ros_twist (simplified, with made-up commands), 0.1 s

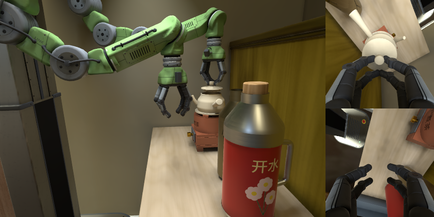R 445 -133 221, 0 0 -100, 94 34 0, 35, tips 18 -25 146, 18 25 147, -18 25 146, -18 -25 146. L 636 83 290, 0 0 -100, -81 59 0, 13, tips 18 13 146, 18 -16 146, -18 -5 143, -18 5 143. Base. Camera 406 -766 389, 0 97 -24, 100 -2 -4

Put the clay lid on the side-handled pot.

right_twist: {linear: {x: 0.000, y: 0.000, z: 0.000}, angular: {x: 0.00, y: 0.00, z: 0.00}}
right_gripper: {position: 0.035}
right_thumb: {thumb_x: 0.000, thumb_y: 0.000, thumb_z: 0.000}
right_index: {index_x: 0.000, index_y: 0.000, index_z: 0.000}
right_middle: {middle_x: 0.000, middle_y: 0.000, middle_z: 0.000}
right_ring: {ring_x: 0.000, ring_y: 0.000, ring_z: 0.000}
left_twist: {linear: {x: -0.008, y: 0.004, z: -0.040}, angular: {x: 0.00, y: 0.00, z: 0.00}}
left_gripper: {position: 0.000}
left_thumb: {thumb_x: 0.000, thumb_y: 0.000, thumb_z: 0.000}
left_index: {index_x: 0.000, index_y: 0.000, index_z: 0.000}
left_middle: {middle_x: 0.000, middle_y: 0.000, middle_z: 0.000}
left_ring: {ring_x: 0.000, ring_y: 0.000, ring_z: 0.000}
cmd_vel: {linear: {x: 0.000, y: 0.000}, angular: {z: 0.00}}
